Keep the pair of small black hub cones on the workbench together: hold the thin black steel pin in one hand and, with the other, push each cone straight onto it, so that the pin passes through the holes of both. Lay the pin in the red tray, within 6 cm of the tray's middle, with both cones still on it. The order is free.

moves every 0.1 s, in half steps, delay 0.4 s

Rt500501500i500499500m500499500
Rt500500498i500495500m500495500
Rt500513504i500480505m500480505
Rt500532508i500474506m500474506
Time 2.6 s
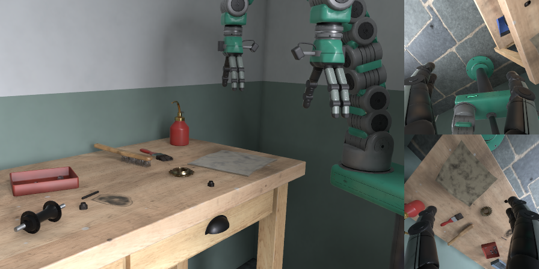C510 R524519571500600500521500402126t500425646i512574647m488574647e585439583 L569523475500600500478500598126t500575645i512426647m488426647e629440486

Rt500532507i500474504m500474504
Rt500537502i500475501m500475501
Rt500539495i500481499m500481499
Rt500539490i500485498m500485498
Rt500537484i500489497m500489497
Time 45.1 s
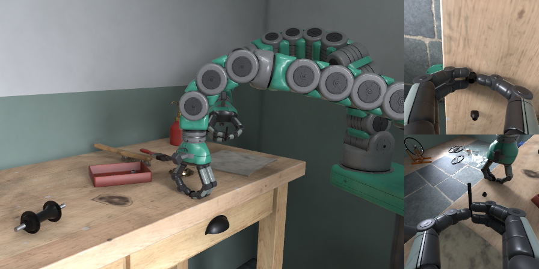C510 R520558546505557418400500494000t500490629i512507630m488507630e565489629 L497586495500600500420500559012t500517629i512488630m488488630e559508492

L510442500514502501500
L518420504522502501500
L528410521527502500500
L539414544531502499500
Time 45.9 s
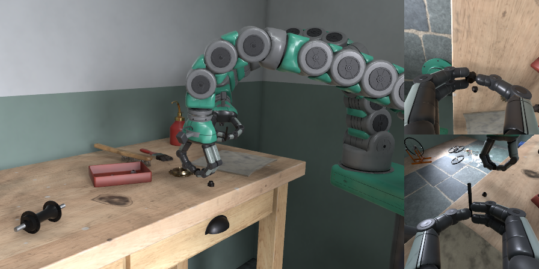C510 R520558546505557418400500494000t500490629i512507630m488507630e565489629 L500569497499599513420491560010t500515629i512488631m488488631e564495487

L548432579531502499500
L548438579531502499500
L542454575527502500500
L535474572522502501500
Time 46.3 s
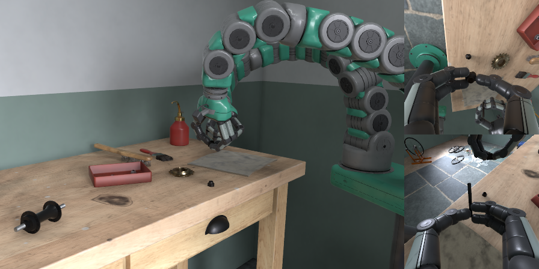C510 R520558546505557418400500494000t500490629i512507630m488507630e565489629 L509554511497594534421477557010t500515629i512488631m488488631e574481486

Rt500502500i500498499m500497498 L521502554515502499500
L508516535
L500516516
hold
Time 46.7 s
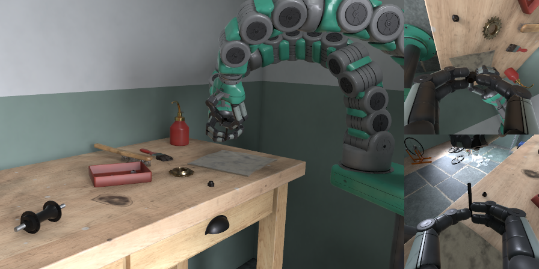C510 R520558546505557418400500494000t500490629i512507630m488507630e565489629 L518542528496585552422465552010t500515629i512488631m488488631e583471487

hold
hold
L499504504498502498500
L498510510497504493500
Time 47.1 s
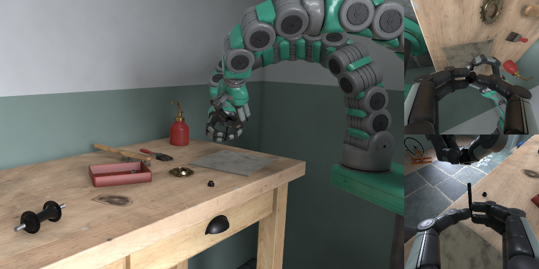C510 R520558546505557418400500494000t500490629i512507630m488507630e565489629 L521543536497582557423462550010t500515629i512488631m488488631e584472489

L497516514495506493500t500498500i500503498
L499518512495504493500
L500516510
L500512508
L500510508
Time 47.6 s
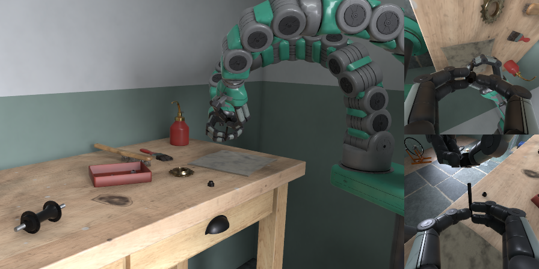C510 R520558546505557418400500494000t500491629i512507630m488507630e565489629 L521544537499582557423463552010t500515629i512488631m488488631e582473490

L500510508
L500514510
L499516512
L499516512
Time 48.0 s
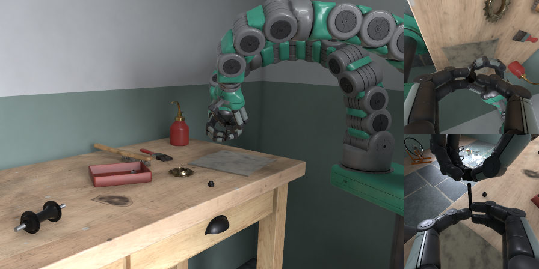C510 R520558546505557418400500494000t500491629i512507630m488507630e565489629 L520547539503583555422467554010t500516630i512489630m488488631e579476493

L500516510
L499510506
L499504504
hold
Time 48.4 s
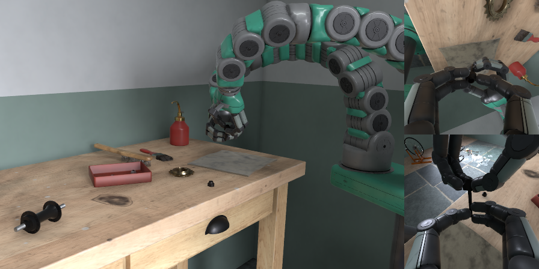C510 R520558546505557418400500494000t500491629i512507630m488507630e565489629 L520550541503583555422467554010t500516630i512489630m488488631e579477494

L500500500
Lt500498499i500502499
Lt500499500i500501500m500501500
Lt500501500i500499500m500499500
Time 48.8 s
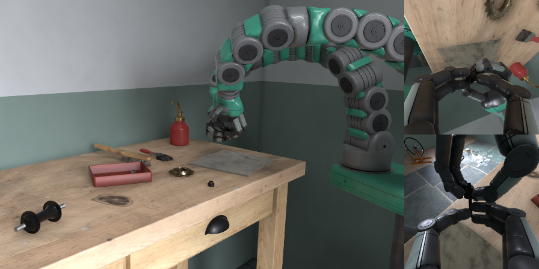C510 R520558546505557418400500494000t500491629i512507630m488507630e565489629 L520552543503583555422467554010t500516630i512489630m488488631e578478495

Lt500502500i500498500m500498500
Lt500502500i500498500m500498500
Lt500503500i500497500m500497500
Lt500505500i500493500m500493500
Lt500506500i500491500m500491500
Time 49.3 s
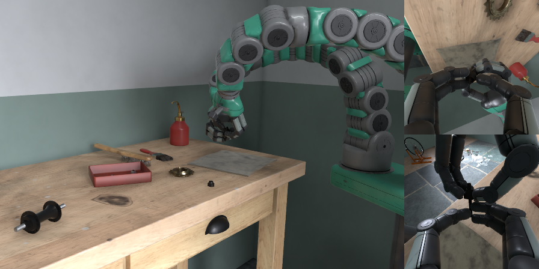C510 R520558546505557418400500494000t500491629i512507630m488507630e565489629 L520552543503583555422467554012t500516630i512488630m488488631e579478495

Lm500493500
hold
hold
hold
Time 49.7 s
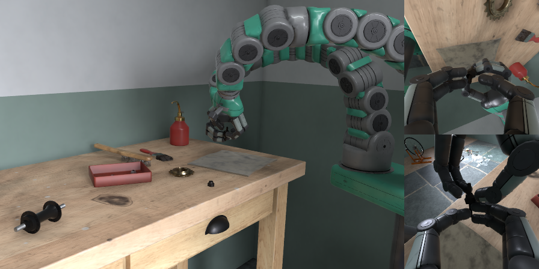C510 R520558546505557418400500494000t500490629i512507630m488507630e565489629 L520552543503583555422467554021t500521630i512483630m488483631e579478495

L500498498
L501490494
L501478486
L500462473
L499454461498502500500
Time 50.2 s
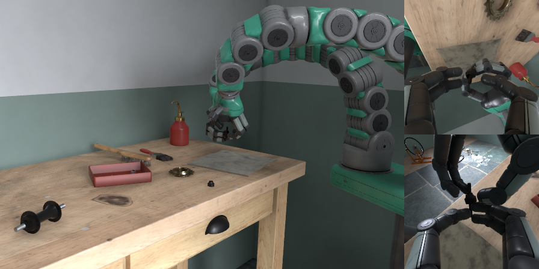C510 R520558546505557418400500494000t500490629i512507630m488507630e565489629 L520552543503583555422467554030t500524630i512478631m488477631e579478495

L490474453489504502500
L479504450481508504500
L471536448472510506500
L468552450470510507500
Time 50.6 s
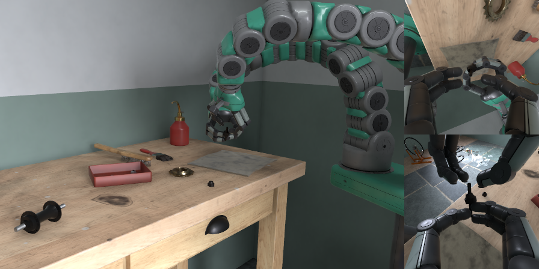C510 R520558546505557418400500494000t500490629i512507630m488507630e565489629 L520547539502583555422467554030t500524630i512478631m488477631e580476493

L467564456468510507500
L469566456466512507500
L473566465465512508500
L478568472465512508500
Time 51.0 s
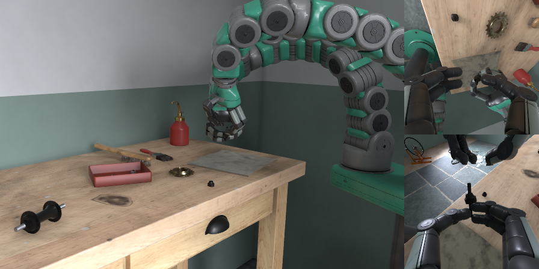C510 R520558546505557418400500494000t500490629i512507630m488507630e565489629 L516548528503591542427473562030t500524630i512478631m488477631e577477492

L486570482468510505500
L492566490472510504500
L499552496479508503500
L498532498485504503500
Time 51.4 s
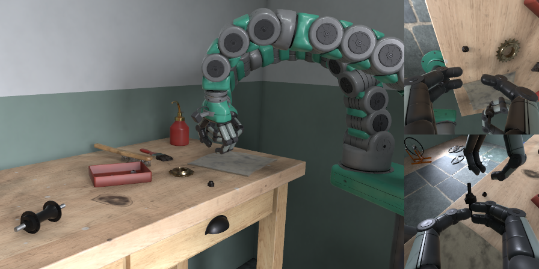C510 R520558546505557418400500494000t500490629i512507630m488507630e565489629 L510562519501598520433486573030t500524630i512478631m488477631e572484497

L500514502
hold
L500500500
hold
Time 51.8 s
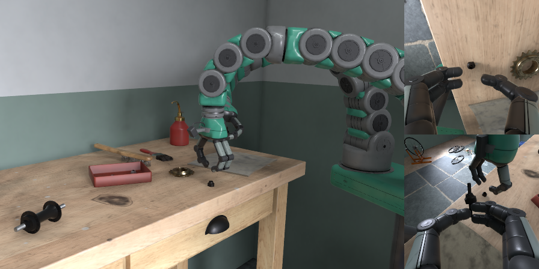C510 R520558546505557418400500494000t500490629i512507630m488507630e565489629 L509574516501600502438499578030t500524630i512478631m488477631e569490505

L500502500
L500514500
L500530500
L500542500
L500544500
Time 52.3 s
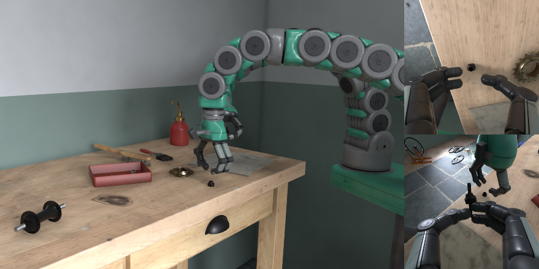C510 R520558546505557418400500494000t500490629i512507630m488507630e565489629 L509575517500600500438500578030t500524630i512478631m488477631e569491507

L500538500
L502526498
L502512500
L500504500
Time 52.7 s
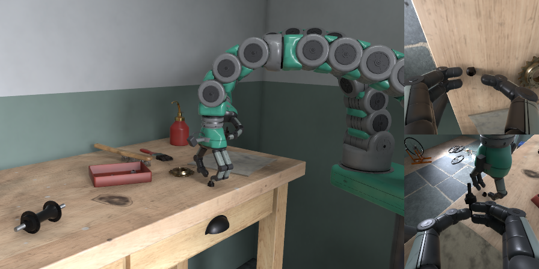C510 R520558546505557418400500494000t500490629i512507630m488507630e565489629 L509582517501600500438500578030t500524630i512478631m488477631e569494507

hold
hold
Lt500493500i500504500m500505500
hold
Li500504500
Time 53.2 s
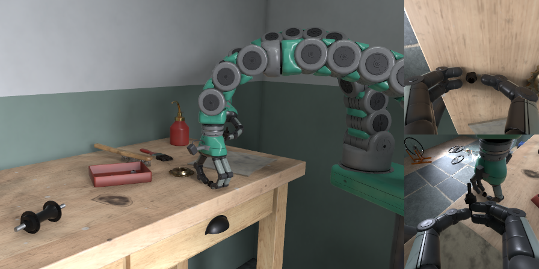C510 R520558546505557418400500494000t500490629i512507630m488507630e565489629 L509586517500600500438500578029t500524629i512478630m488478630e568496507

Li500504501m500504501
Li500504501m500504501
Lt500498501i500504501m500504501
Lt500497500i500505500m500505500
Rt500502498m500497499 Lt500497500i500505500m500505500
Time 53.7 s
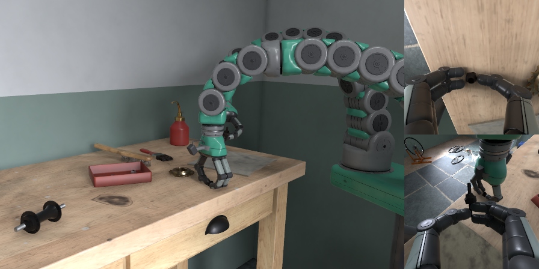C510 R520558546505557418400500494000t500490629i512507630m488507630e565489629 L509586517500600500438500578019t500517629i512481630m488482630e568496507

Lt500499500i500505500m500505500
Li500499500m500501500
Lt500498498i500500499m500501499
Li500500499m500501499
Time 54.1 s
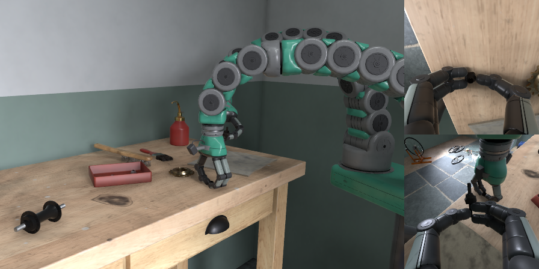C510 R520558546505557418400500494000t500490629i512507630m488507630e565489629 L509586517500600500438500578012t500515629i512486630m488487630e568496507

L500498500t500497499i500502500m500503499
L500490500i500502500
L500480500
L500470500504500501500
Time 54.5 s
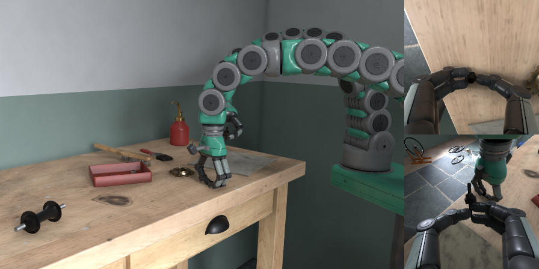C510 R520558546505557418400500494000t500490629i512507630m488506630e565489629 L509586517500600500438500578011t500515629i512487630m488487630e568496507

L500456500512496501500
L500434498520492501500
L505416503529488498500
L511408513533488497500
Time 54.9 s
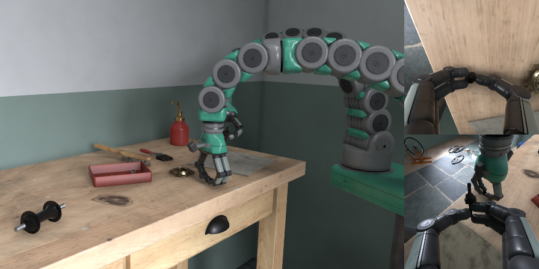C510 R520558546505557418400500494000t500490629i512507630m488506630e565489629 L509583517500600500438500578010t500515629i512487630m488487631e568495507

L521408525537488498500
L531408536538488496500
L536406539538488496500
L539410544538488494500
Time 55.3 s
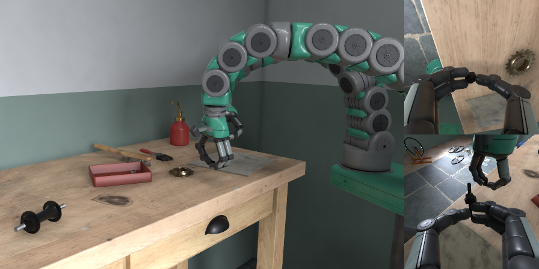C510 R520558546505557418400500494000t500490629i512507630m488506630e565489629 L510569517499599516433487573010t500515629i512487630m488487631e571487501

L537424543536488494500
L529448545530490493500
L519480541522494495500
L510508535511498496500
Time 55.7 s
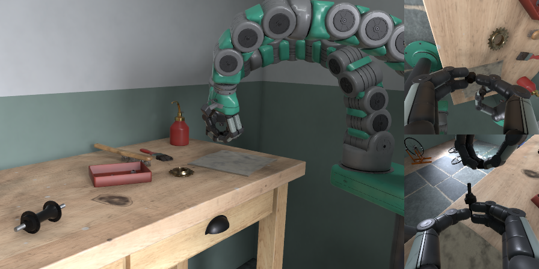C510 R520558546505557418400500494000t500490629i512507630m488506630e565489629 L516550525497591541427470562010t500515629i512487630m488487631e578476493

L503518521
hold
hold
L500498500
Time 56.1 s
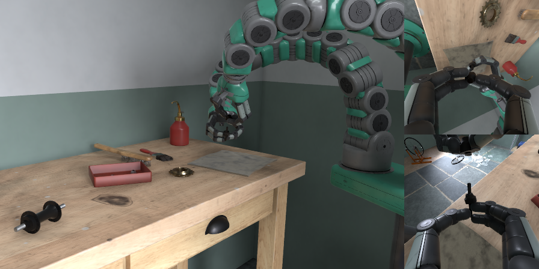C510 R520558546505557418400500494000t500490629i512507630m488506630e565489629 L521541534496582557423462550010t500515629i512487630m488487631e585470488

hold
L499504504500502498500i500503499m500504498
L498510510501504494500
L497516514502506492500
L497518514502504492500
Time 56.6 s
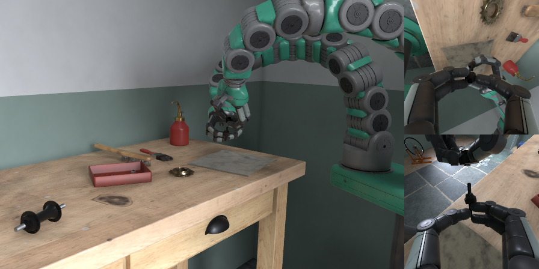C510 R520558546505557418400500494000t500490629i512507630m488506630e565489629 L521543536497582557423462550010t500515629i512487630m488487631e584471490

L499516512501504494500
L500512510500502498500
L498512508
L498512508
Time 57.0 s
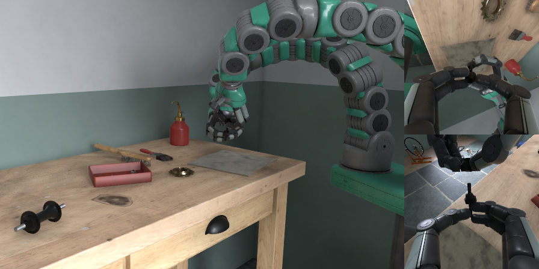C510 R520558546505557418400500494000t500490629i512507630m488506630e565489629 L520545538501582558423464552010t500515629i512488630m488488631e581474490

L500512510
L501514513
L500512508
hold
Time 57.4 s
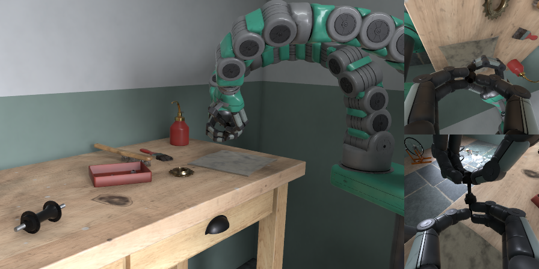C510 R520558546505557418400500494000t500490629i512507630m488506630e565489629 L520548540503581558423465553010t500515629i512488630m488488631e579477492

L500502502
hold
hold
Lt500499500i500501499m500502499
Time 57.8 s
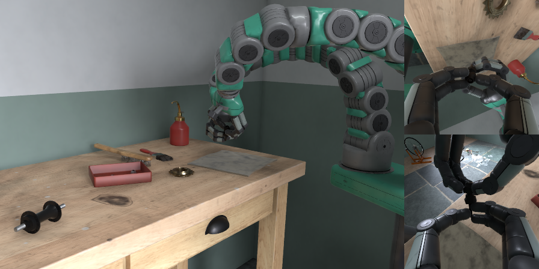C510 R520558546505557418400500494000t500490629i512507630m488506630e565489629 L520551542503581558423465553010t500515629i512488631m488488631e578478493

Lt500500499i500501500m500501500
Lt500501500i500499500m500499500
Lt500502500i500498500m500498500
Lt500502500i500497500m500497500
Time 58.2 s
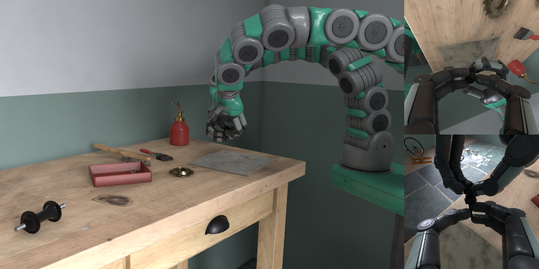C510 R520558546505557418400500494000t500490629i512507630m488506630e565489629 L520551542503581558423465553010t500515629i512488631m488488631e578478493

Lt500503500i500496500m500497500
Lt500507500i500491500m500491500
hold
Lm500494500
